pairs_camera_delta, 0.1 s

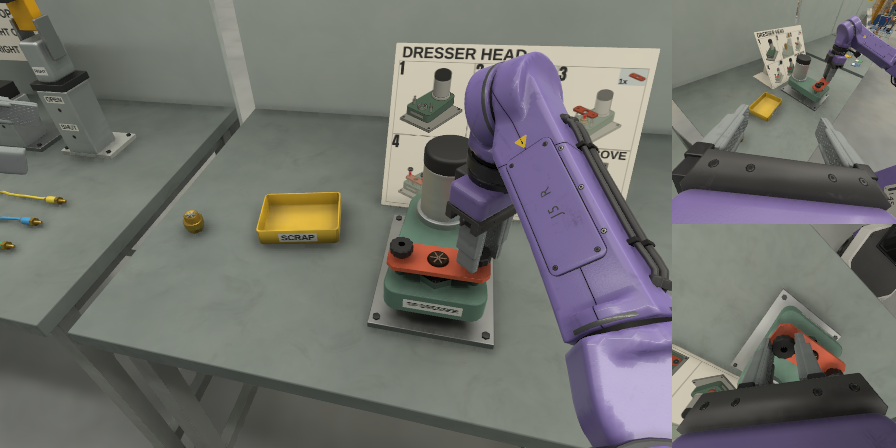R 185 37 545, 7 74 67, -84 41 -36, 31. L -357 -100 477, 88 1 47, 35 64 -68, 94. Base. Camera 1391, -7 -74 -67

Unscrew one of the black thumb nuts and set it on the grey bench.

R: position x=+0 y=-1 z=+0 rotation rx=-2.4 ry=-26.2 rz=-23.6 grip=-6 | L: position x=+0 y=+0 z=+0 | base forward=+0 left=+0 turn_left=+0.0
